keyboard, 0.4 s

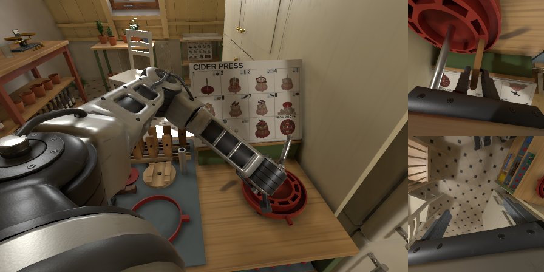R 433 111 -105, 0 100 0, -62 0 78, 110. L 163 442 430, 16 64 75, -98 0 21, 24. Base. Head 52 37. Camera 568, 0 60 80, 100 0 0

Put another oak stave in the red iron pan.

L> a21 r61 k4 q3 z10
